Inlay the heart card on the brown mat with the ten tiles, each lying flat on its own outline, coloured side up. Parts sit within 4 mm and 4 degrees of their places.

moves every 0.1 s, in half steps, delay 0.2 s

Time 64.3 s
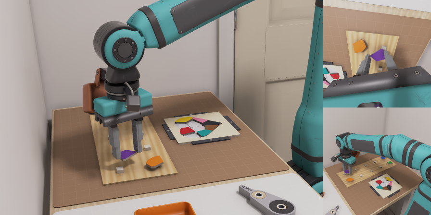C521 R478606457500600500420500441039

R593498633500412500500
R593500635501410502500
R593506635503410501500
R594518637503410501500
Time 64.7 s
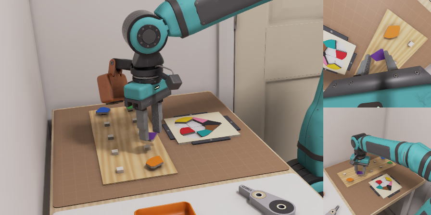C521 R491605476500600499453499412039

R593532633502412499500
R585538621502420499500
R572534603502432499500
R552522577503450501500
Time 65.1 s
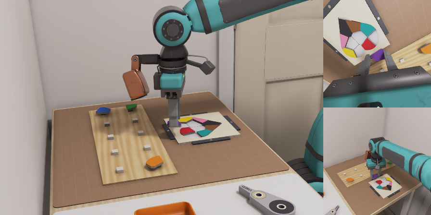C521 R505608497500600499498499400039

R536512552503466501500
R519504531502480499500
hold
hold
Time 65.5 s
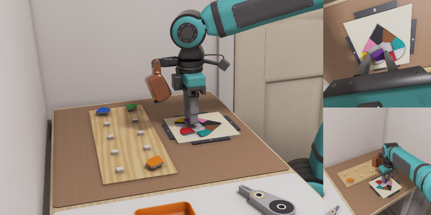C521 R513612508500600500525500403039

hold
hold
hold
hold
R501500497
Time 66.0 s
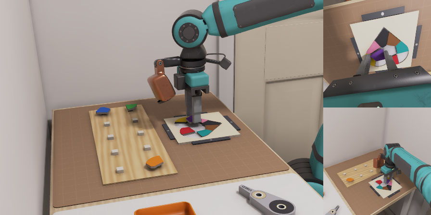C521 R514612510500600500528500404039

R500504496500502500500
R498506496
R499508498
R500508500
R501508502
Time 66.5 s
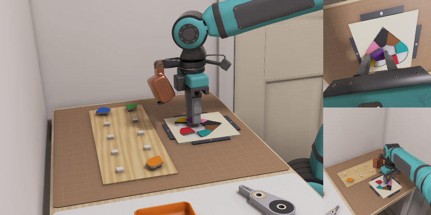C521 R514613509500600500527500404039

R503504505
R504502509
hold
R503500505501500502505
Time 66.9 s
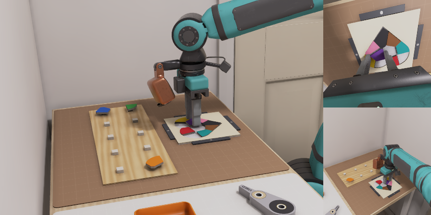C521 R514614509500600500527500404039

hold
R501498502
hold
hold
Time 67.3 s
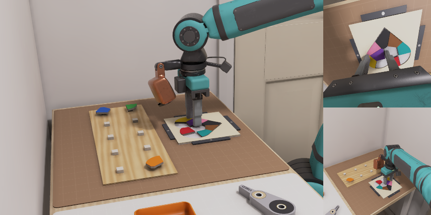C521 R514614510500600501527501404044

R500490500
R499480503
R488464508
R471456518498502501504
R443454534499504498500
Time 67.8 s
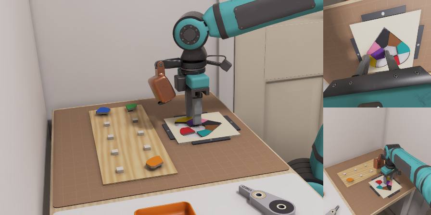C521 R514612510500600501527501404044

R415462550499506498500
R387474565500508500500
R371488577500510500500
R359500585500512500500
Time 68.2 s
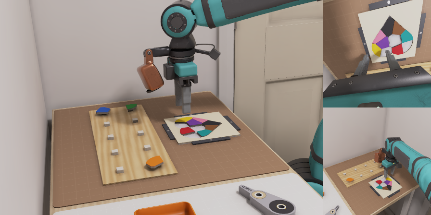C521 R501606518500600500524500403048

R357508586500512500500
R369512578500510500500
R388510567501508502500
R420506550
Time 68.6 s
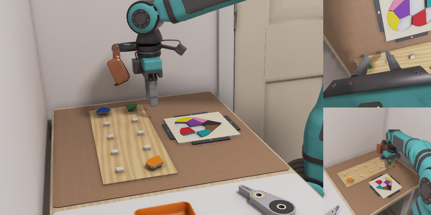C521 R479607530501600499518499402048

R447502532501504502500
R473500517
hold
hold
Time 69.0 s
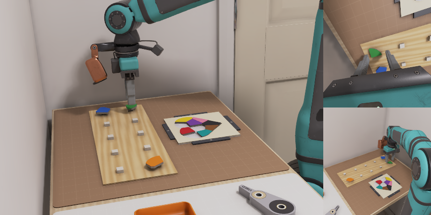C521 R471608536500600500516499401048

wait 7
R501496497
hold
hold
hold
R504498500
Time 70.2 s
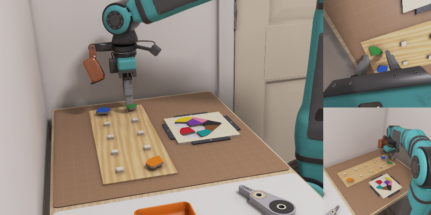C521 R470607536500600500516500401048

hold
hold
R503506501
R504514500
R504520500
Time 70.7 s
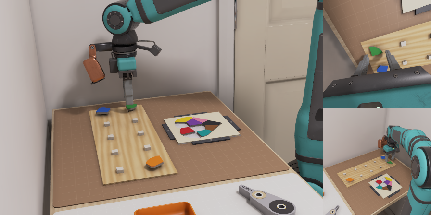C521 R470608536500600500516500401048

R504522500
R504518500
R504516498
hold
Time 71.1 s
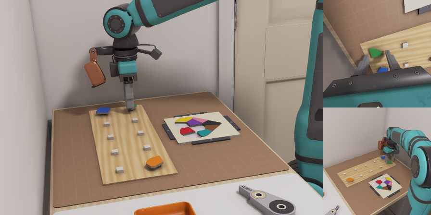C521 R470611536500600500516500401048

R502504499502500499485
hold
hold
hold
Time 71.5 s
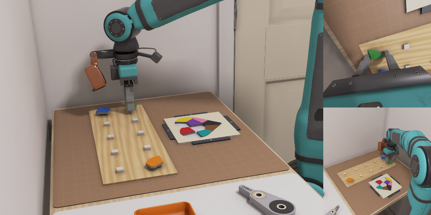C521 R470612536500600500516500401035

hold
R502490499
R505482497
R513470489500508500500
R524462475500520500500
R544462452500542500500
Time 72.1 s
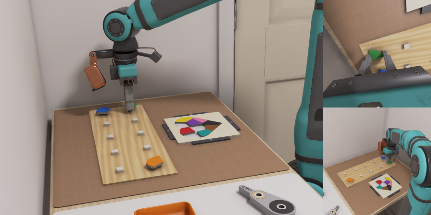C521 R471611536501600500516500401035

R565466431500560500500
R585478408501580502500
R597486393499594503500
R607496385498602501500
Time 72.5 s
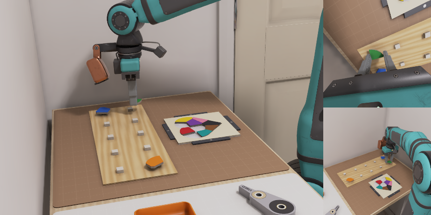C521 R478606527500600501489501401035

R609504381498606501500
R611520380500608500500
R609534381500606500497
R599538393498596501500
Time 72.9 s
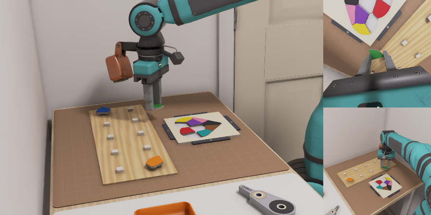C521 R492606511500600500445500417035

R586534410497582499500
R562522435497560499500
R541512456497542499500
R522504476
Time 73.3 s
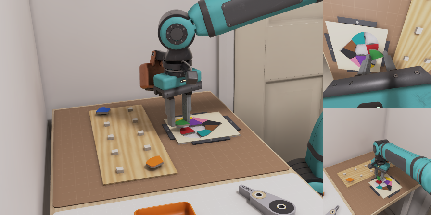C521 R508612494500600501410500457035

R510500489
hold
hold
hold
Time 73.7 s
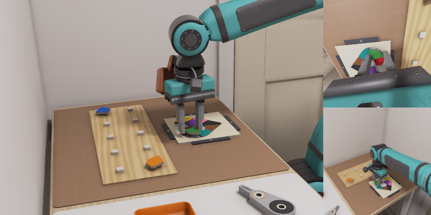C521 R511612491500600500406500466035

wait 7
R499500503
hold
hold
hold
hold
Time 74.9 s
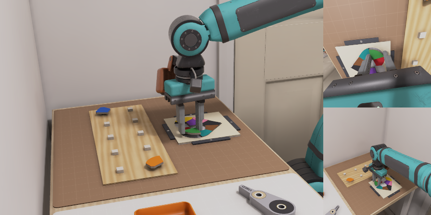C521 R511612491500600500406500466035

hold
R501502502
R501506502
R501508502
R502508499
R502506499
hold
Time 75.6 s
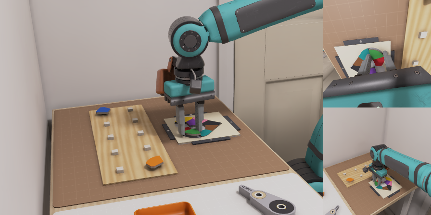C521 R511613491500600500406500466035

hold
R501500502
R501500502500502500504
hold
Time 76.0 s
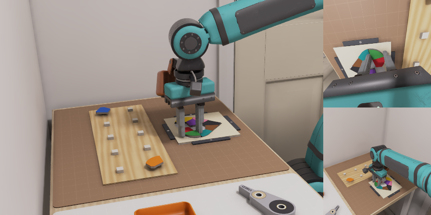C521 R511614491500600500406500466035

hold
hold
R500496500
R500490500
R499480498
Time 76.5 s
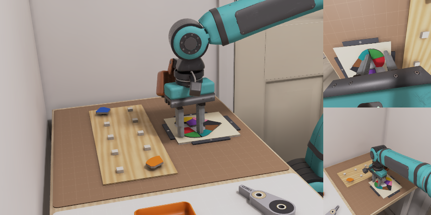C521 R511614491500600500406500467039

R495466489
R486456476500500500511
R473454453
R459462429500502500500
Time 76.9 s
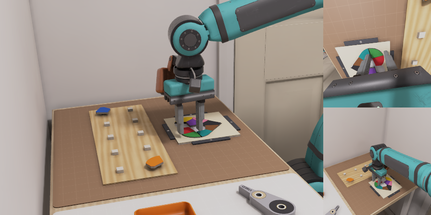C521 R510609489500600500406500467050

R445474404
R437488388500504500500
R430500378500504500500
R431508375
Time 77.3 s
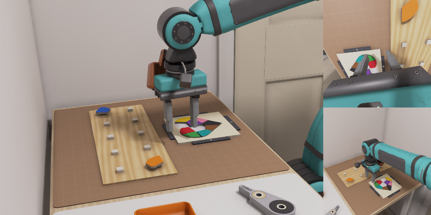C521 R501606475500600501405500468050

R436510384498504501500
R446508402498504501500
R461506428
R475502452
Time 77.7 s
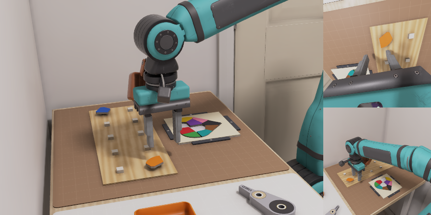C521 R492607459500600501405500470050

R487500473
hold
hold
hold
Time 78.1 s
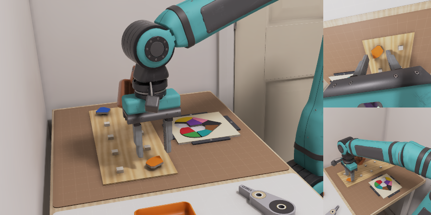C521 R489607453500600501404500471050

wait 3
R501506502
R501514502
R501522502499502498500
R503524501
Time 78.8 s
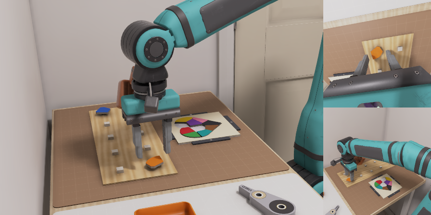C521 R489609453500600500404500471050

R503520501
R503516501
hold
R500504500498500501484
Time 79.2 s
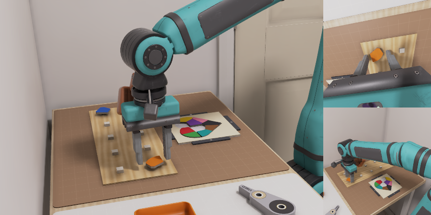C521 R489612453501600500404501472050

hold
hold
hold
hold
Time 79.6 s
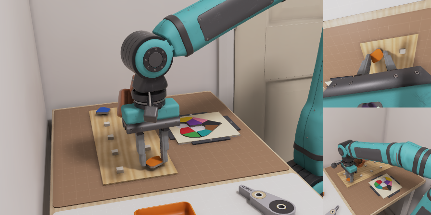C521 R489613453500600499404500472036

R503492501500500500497
R504484503500498500500
R508470516500490500500
R513462536501478502500
R525462570501458502500
R533468602501438502500
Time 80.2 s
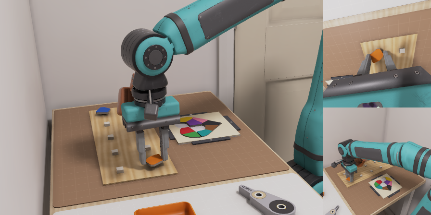C521 R489609454500600499405500468036

R543478632500418500500
R550490651500406500500
R555508662502400499500
R556526664503398501500
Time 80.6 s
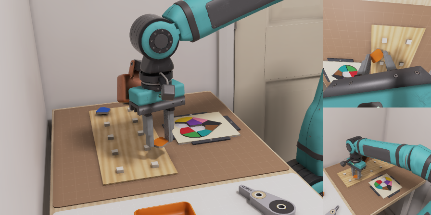C521 R495605472500600499424499436036

R552536655503404501500
R547536639503414501500
R537528609503432501500
R526518578503452501500
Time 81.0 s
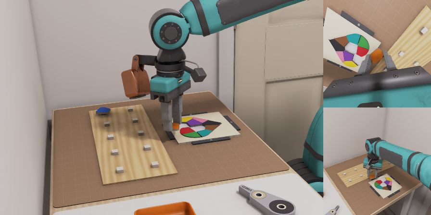C521 R502609493500600499460499408036

R515508546503472501500
R509502524
hold
R502500504500498500500
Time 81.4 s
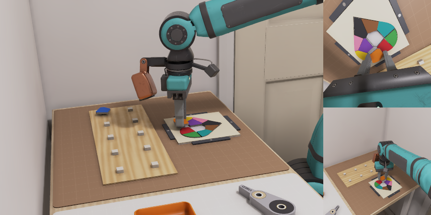C521 R506612505500600500485500401036

hold
hold
hold
hold
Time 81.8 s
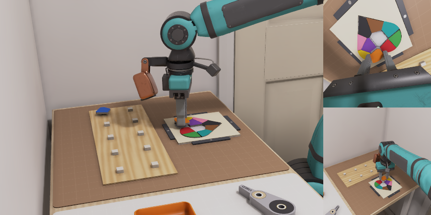C521 R506612505500600500487500401036

hold
R503500501
R503504501500502500500
R503506501
R503508501
R503508501
R503506501
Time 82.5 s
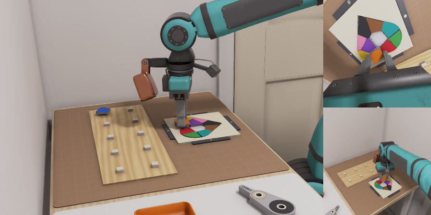C521 R506613505500600500486500401036

R503504501
hold
hold
R500500500500500500504
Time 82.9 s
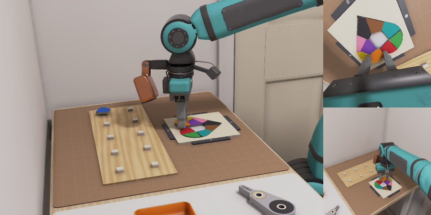C521 R507614505500600500486500401036

hold
R500498500
R501488502
R499478503
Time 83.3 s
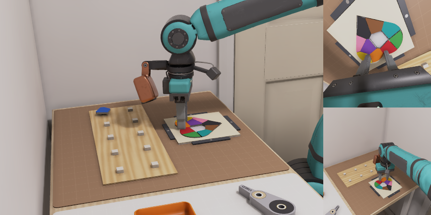C521 R506614505500600500486500401040

R488464508
R472456516500500500512
R444456527500498500500
R417460540
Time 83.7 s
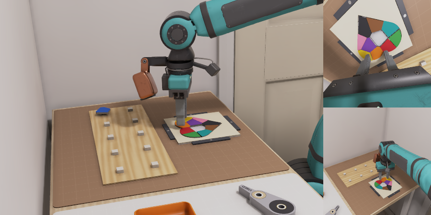C521 R505610506500600500486500401051

R390474553499496498500
R371486564
R358496570500496500500
R355500572
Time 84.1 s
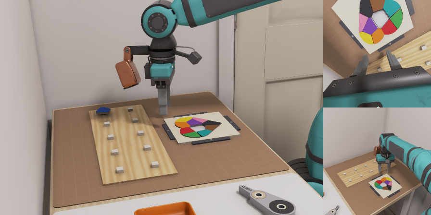C521 R491605513500600500487500401052

R353506573501496502500
R357508571
R371510564500496500500
R389510555
